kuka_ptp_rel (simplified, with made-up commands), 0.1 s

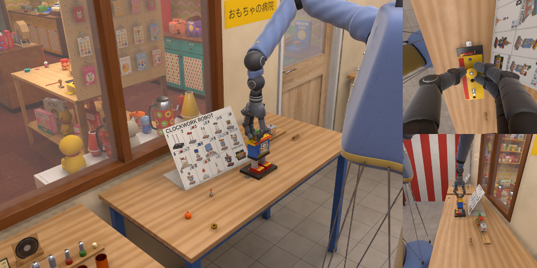R joints 106 38 -130 125 -59 -6 -161, 588 -206 200, 0 0 -100, 88 -48 0, 14, tips 0 -18 176, 15 17 178, -15 21 178. Torso joints 891. Base. Camera 20 1373 1000, 43 -80 -42, -89 -46 -5

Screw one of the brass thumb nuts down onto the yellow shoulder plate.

PTP_REL {A1 -0.20, A2 0.19, A3 0.31, A4 -0.10, A5 -0.24, A6 0.05, A7 3.31}
GRIP(0.4)
